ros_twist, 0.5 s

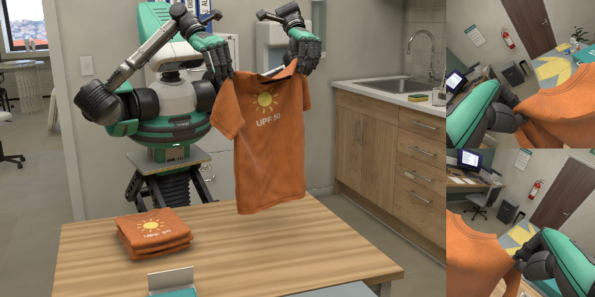R 509 -41 481, 26 21 -94, 97 -4 26, 0, tips 15 43 124, 23 52 126, 4 42 123, -13 47 122, -27 49 109. L 535 189 476, 22 -20 -95, -96 13 -25, 0, tips 14 -40 124, 21 -50 126, 3 -47 125, -12 -47 122, -28 -49 110. Base. Camera 1564 -676 641, -83 48 -28, 51 86 -4

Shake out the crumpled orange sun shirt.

right_twist: {linear: {x: 0.000, y: 0.000, z: 0.000}, angular: {x: 0.00, y: 0.00, z: 0.00}}
right_gripper: {position: 0.000}
right_thumb: {thumb_x: 0.000, thumb_y: 0.000, thumb_z: 0.000}
right_index: {index_x: 0.000, index_y: 0.000, index_z: 0.000}
right_middle: {middle_x: 0.000, middle_y: 0.000, middle_z: 0.000}
right_ring: {ring_x: 0.000, ring_y: 0.000, ring_z: 0.000}
right_little: {little_x: 0.000, little_y: 0.000, little_z: 0.000}
left_twist: {linear: {x: 0.000, y: 0.000, z: 0.000}, angular: {x: 0.00, y: 0.00, z: 0.00}}
left_gripper: {position: 0.000}
left_thumb: {thumb_x: 0.000, thumb_y: 0.000, thumb_z: 0.000}
left_index: {index_x: 0.000, index_y: 0.000, index_z: 0.000}
left_middle: {middle_x: 0.000, middle_y: 0.000, middle_z: 0.000}
left_ring: {ring_x: 0.000, ring_y: 0.000, ring_z: 0.000}
left_little: {little_x: 0.000, little_y: 0.000, little_z: 0.000}
cmd_vel: {linear: {x: 0.000, y: 0.000}, angular: {z: 0.000}}
